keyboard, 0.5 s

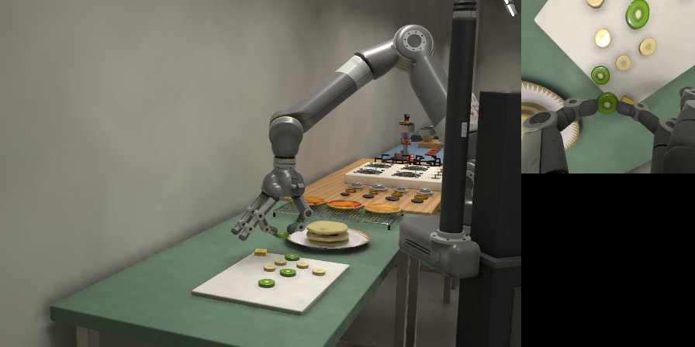R 59 434 1572, -3 100 -1, -93 -3 -37, 27, tips 0 -28 158, 30 119 161, 0 23 161, -30 119 162. Base. Camera 510, 0 17 99, 100 -1 0

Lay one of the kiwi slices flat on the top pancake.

> d64 r9 w96 x3
